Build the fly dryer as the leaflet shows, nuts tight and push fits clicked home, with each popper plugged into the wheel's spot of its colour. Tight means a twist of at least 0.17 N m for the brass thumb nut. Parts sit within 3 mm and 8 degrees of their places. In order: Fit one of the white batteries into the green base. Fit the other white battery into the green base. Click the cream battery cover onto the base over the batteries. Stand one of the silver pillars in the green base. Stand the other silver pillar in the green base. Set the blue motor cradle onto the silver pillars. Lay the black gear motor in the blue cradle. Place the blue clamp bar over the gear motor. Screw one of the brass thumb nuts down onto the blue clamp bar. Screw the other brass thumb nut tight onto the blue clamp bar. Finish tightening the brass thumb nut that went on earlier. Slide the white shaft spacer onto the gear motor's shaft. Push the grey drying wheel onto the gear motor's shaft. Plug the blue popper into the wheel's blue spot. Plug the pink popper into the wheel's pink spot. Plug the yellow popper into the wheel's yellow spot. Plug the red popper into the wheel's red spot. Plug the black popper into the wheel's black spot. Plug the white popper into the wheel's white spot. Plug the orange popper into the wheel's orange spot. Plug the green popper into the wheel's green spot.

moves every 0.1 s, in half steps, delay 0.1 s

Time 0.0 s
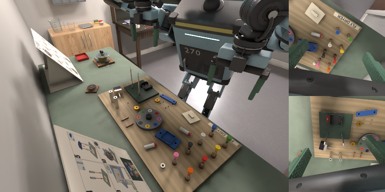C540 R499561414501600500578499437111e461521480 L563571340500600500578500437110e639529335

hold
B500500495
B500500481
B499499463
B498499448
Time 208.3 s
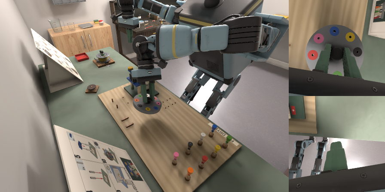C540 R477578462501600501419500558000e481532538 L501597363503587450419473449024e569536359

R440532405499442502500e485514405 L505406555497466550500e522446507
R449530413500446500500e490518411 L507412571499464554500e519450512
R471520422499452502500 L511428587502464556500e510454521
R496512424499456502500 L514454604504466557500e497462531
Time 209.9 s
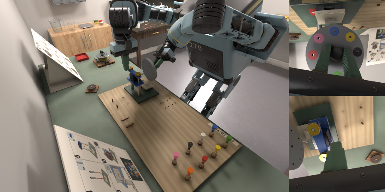C540 R478587401500600500417500444000e488538477 L505599421437550441552470420024e553531389

Le499504497
hold
hold
R503522502 L489502491
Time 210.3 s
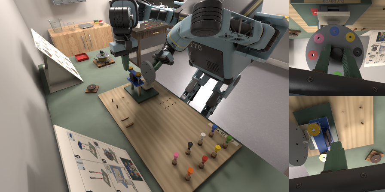C540 R478587401500600500417500444000e488538477 L504601420435548441554474420024e552532389

R506542502498500499500 L479502484499500502500
R506550502 L480500487
R507546504 L488500492
R507536504 L493500496
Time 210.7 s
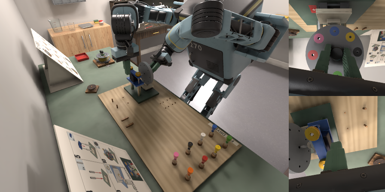C540 R479594401501600500417500444000e486541478 L501601418435548441554474420024e553533387

R507528504 L495498497
R505514503 L493498496
L492500495
R500500500
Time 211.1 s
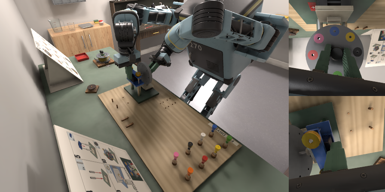C540 R480600402501600500417500444000e485544480 L499601417435548441554474420024e553533387

hold
hold
L493500496
L487500491e503494499
L485500490
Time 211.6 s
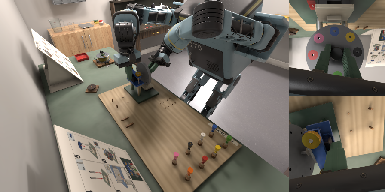C540 R480600402501600500417500444000e485544480 L498601416435548441554474420024e553533386

R502500501 L488500492
R503500502 L488500492
R505500503 L485500490
R507500504 L480500487
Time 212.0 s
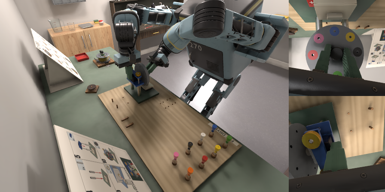C540 R480600402500600499417500444000e485544480 L496601415435548441554474420024e553532386

R510500506 L477500483
L476500485
L475500484
R508500505502498497500
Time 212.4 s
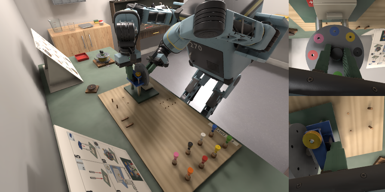C540 R480600402499600498417498444000e485544481 L496601415436549441554474420025e554532386

hold
hold
hold
R506500502 L485500490
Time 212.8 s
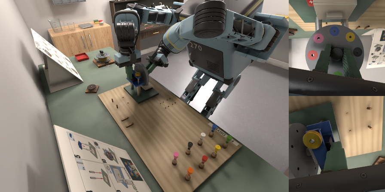C540 R480600402499600498417498444000e485544481 L496601414436549441554474420024e554532386

R503500499 L492500495
L497500501
R502500501 L502500504
L504500505
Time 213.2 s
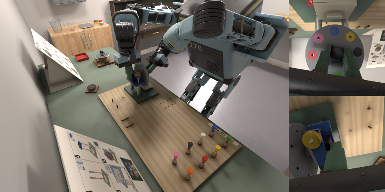C540 R480600402500600499417499444000e485544480 L496601414436549441554474420024e553533385

hold
hold
hold
L504500505500500500510
L504500505500500500508
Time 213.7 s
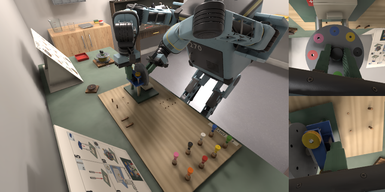C540 R480600402500600499417500444000e485544480 L496601414435548441554474420024e553533385

hold
hold
L503498502
L520488517e501486510
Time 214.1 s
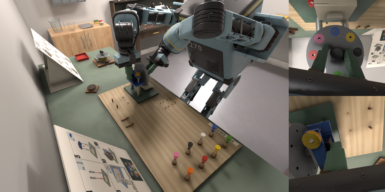C540 R480600402500600499417500444000e485544480 L496601415435548441554474420032e553533386

L537476531499500497500e501476520
L545466534494502487500e504476517
L547466523491504477500e509472508
L544476497491506470500
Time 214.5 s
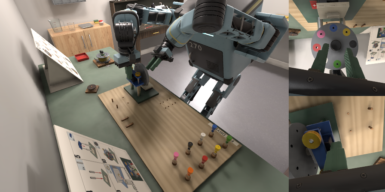C540 R480600402500600499417500444000e485544480 L504595421438551440551468420032e554529388

L540486471490506467500
L535496456490506467500
L534502451490506467500
L542504434489508462500e538480448
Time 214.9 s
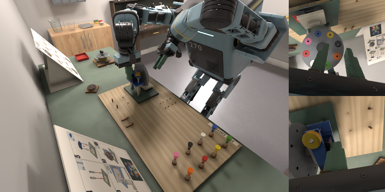C540 R480600402500600499417500444000e485544480 L513593415448560439537451421032e558524383

L552504419489512455500
L561506404490514446500
L567508396488516440500
L568508394490520437500e575492427
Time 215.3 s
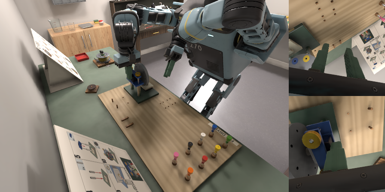C540 R480600402500600499417500444000e485544480 L525594395467571438508436423032e569520369

L569506392493520436500e579494432
L572506392496522436500e580500437
L572506392498522437500e578506445
L571506393500522436500e572510454
